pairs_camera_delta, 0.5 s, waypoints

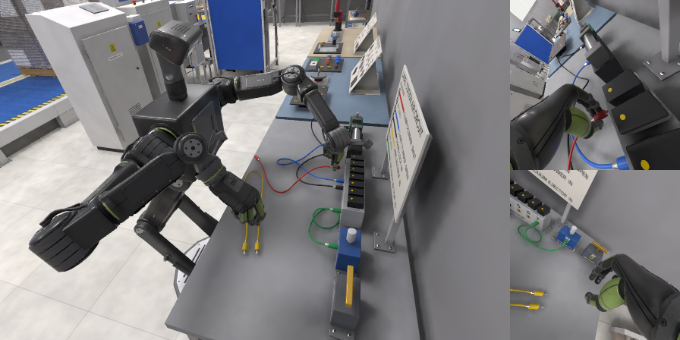R -21 117 675, 7 79 61, 93 17 -33, 24, tips 16 27 124, 24 66 125, 6 66 125, -10 40 66, -21 39 59. L 326 -17 1110, 4 78 62, -22 61 -76, 10, tips 15 -33 124, 24 -58 126, 7 -59 125, -10 -43 56, -22 -42 51. Base. Camera 749, -8 -79 -61

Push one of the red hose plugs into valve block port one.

R: position x=+0 y=+0 z=+0 grip=-1 thumb thumb_x=+0 thumb_y=+0 thumb_z=+0 index index_x=+0 index_y=+0 index_z=+0 middle middle_x=+1 middle_y=+1 middle_z=+0 ring ring_x=+0 ring_y=+0 ring_z=+0 little little_x=+0 little_y=+0 little_z=+0 | L: position x=+10 y=+2 z=-4 rotation rx=+0.1 ry=+0.0 rz=+0.0 grip=-10 thumb thumb_x=+3 thumb_y=-23 thumb_z=-8 index index_x=-2 index_y=+11 index_z=-4 middle middle_x=-1 middle_y=+11 middle_z=-5 ring ring_x=+0 ring_y=+0 ring_z=+0 little little_x=+0 little_y=+0 little_z=+0
